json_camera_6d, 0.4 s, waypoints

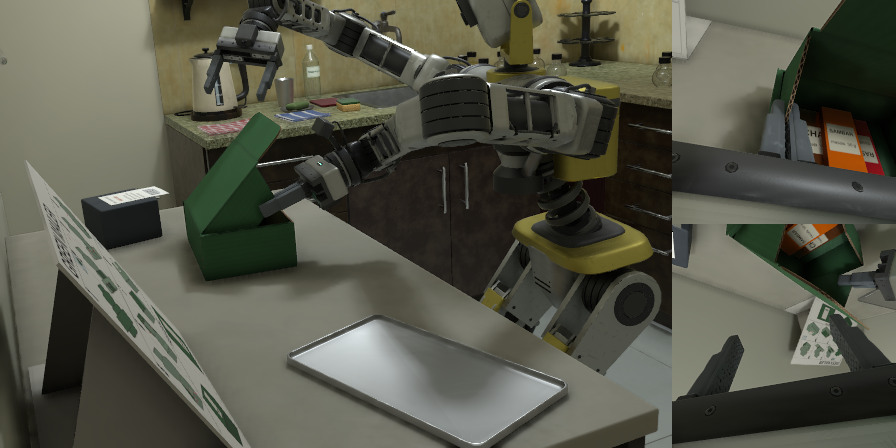R -179 -240 1410, -24 87 -43, 96 16 -21, 88. L -109 -26 1262, -87 47 -14, -29 -27 92, 2. Base. Camera 447, -7 -95 -30
{"right": {"position": [-0.179, -0.240, 1.410], "rotation": [0.113, 0.469, 0.876, 0.964, 0.163, -0.212], "gripper": 0.088}, "left": {"position": [-0.109, -0.026, 1.262], "rotation": [-0.391, -0.842, -0.372, -0.294, -0.268, 0.917], "gripper": 0.002}, "base": [0.000, 0.000, 0.000]}

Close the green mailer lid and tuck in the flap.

{"right": {"position": [-0.183, -0.214, 1.324], "rotation": [-0.182, 0.340, 0.923, 0.977, -0.047, 0.210], "gripper": 0.104}, "left": {"position": [-0.109, -0.026, 1.262], "rotation": [-0.387, -0.843, -0.373, -0.294, -0.271, 0.917], "gripper": 0.000}, "base": [0.000, 0.000, 0.000]}
